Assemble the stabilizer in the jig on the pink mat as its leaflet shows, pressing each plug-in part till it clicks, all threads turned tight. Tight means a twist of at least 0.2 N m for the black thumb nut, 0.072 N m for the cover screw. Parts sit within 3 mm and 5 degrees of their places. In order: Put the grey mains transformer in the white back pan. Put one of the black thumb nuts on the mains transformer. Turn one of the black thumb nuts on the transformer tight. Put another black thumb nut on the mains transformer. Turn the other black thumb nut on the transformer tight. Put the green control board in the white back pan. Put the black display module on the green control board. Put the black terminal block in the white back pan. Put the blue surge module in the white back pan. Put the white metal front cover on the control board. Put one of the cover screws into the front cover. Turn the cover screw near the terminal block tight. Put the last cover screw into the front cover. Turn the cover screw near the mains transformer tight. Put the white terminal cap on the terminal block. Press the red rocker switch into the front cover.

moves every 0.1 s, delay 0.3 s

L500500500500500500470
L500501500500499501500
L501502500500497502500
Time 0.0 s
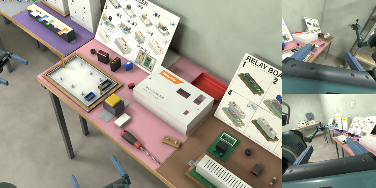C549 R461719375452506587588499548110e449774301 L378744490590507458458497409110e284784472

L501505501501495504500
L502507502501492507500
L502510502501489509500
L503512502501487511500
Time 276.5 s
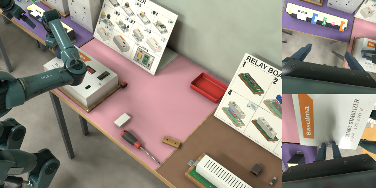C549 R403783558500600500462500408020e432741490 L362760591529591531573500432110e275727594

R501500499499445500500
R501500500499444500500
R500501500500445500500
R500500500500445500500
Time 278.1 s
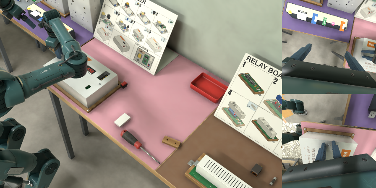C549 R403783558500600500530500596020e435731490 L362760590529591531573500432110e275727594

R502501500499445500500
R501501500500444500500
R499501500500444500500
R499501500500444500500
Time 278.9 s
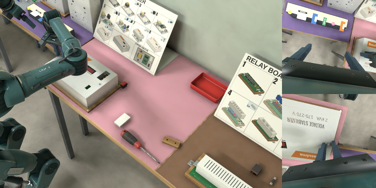C549 R403783558500600500406500533020e435727490 L362760591529591531573500432110e275727594

hold
hold
R500501500500500500480
hold
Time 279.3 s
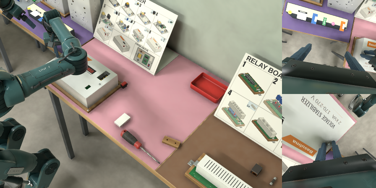C549 R403783558500600500401500484020e435727490 L362760591529591531573500432110e275727594

hold
hold
R499501500500504500500
R499501500500523500500
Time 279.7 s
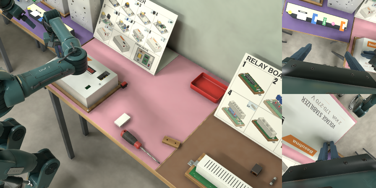C549 R403783558500600500401500484009e435727490 L362760590529591531573500432110e275727594

R499501500500544500500
R499501500500554500500
R499501500500556500500
R499501500500556500500
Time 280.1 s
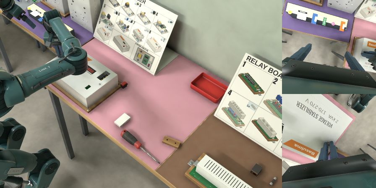C549 R403783558500600500400500497008e435727490 L362760590529591531573500432110e275727594

R499501500500555500500e499507500
R499501500501557500500
R498501500501557500500
R498501500500556500500
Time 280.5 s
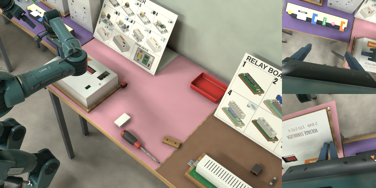C549 R403783558500600500435500576008e435728490 L362760590529591531573500432110e275727594

R498501501500556500500
R498501501500557500500
R498501501501556500500
R498501501501556500500
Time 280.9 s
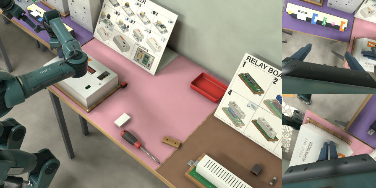C549 R403783557500600500512500599008e435730489 L362760590529591531573500432110e275727594

R498501501501556500500
R499501501501556500500
R499500501501557500500
R499500501501557500500
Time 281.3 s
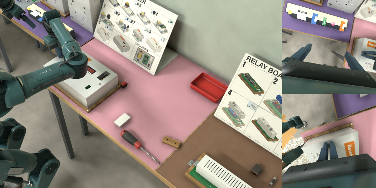C549 R403783557500600499581500559008e435732489 L362760590529591531573500432110e275727594

R499500502501556500500
R499500502501555500500
R499500502501556500500e497510500
R499500501501555500500
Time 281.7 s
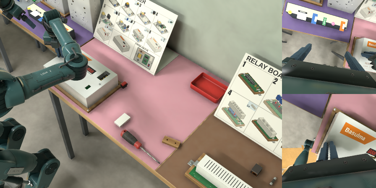C549 R403783557500600499598500481008e434734489 L362760590529591531573500432110e275727594

R499500501501556500500
R499500501501556500500
R499500501501555500500
R499500501500555500500
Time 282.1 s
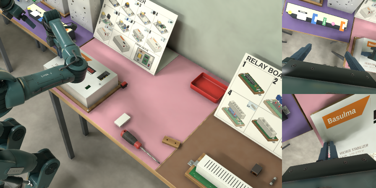C549 R403783557500600500553500415008e434737489 L362760590529591531573500432110e275727594

R499500501500551500500
R499500501501532500500
R499500501500512500500
hold
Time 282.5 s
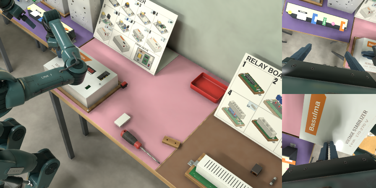C549 R403783557500600500475500403008e433740489 L362760590529591531573500432110e275727594

hold
hold
R499500501501499500512
hold
hold
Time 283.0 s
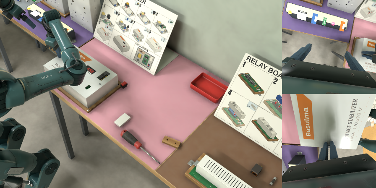C549 R403783557500600499456500410008e432741489 L362760590529591531573500432110e275727594

hold
R501500500500496500500
R501500500499477500500
R500500500499457500500
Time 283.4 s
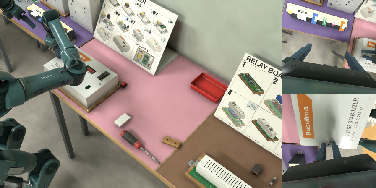C549 R403783558500600500456500410020e432741489 L362760591529591531574500432110e275727594

R500500500500447500500
R500500500500445500500
R501500499500445500500
R501500500499445500500
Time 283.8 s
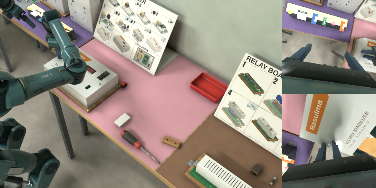C549 R403783558500600500488500401020e432740490 L362760591529591531573500432110e275727594

R500500500499445500500
R499500500500445500500
R499501500500445500500
R500501500500445500500
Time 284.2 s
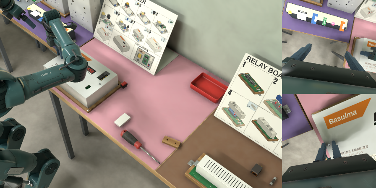C549 R403783558500600500571500430020e434736489 L362760590529591531573500432110e275727594

R500501499499444500500
R501501499499444500500
R501501499499444500500
R500501499499445500500
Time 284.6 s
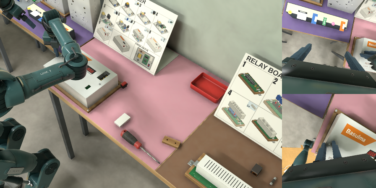C549 R403783558500600500600500504020e434733489 L362760591529591531573500432110e275727594

R500501499500445500500e500499501
R500501500500445500500
R501501500499444500500
R502501500499445500500
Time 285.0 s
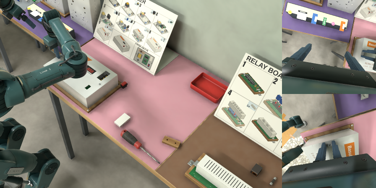C549 R403783558500600500565500576020e435731490 L362760591529591531573500432110e275727594

R501501500500444500500
R500501500500445500500
R499501499500444500500
R500501500499444500500
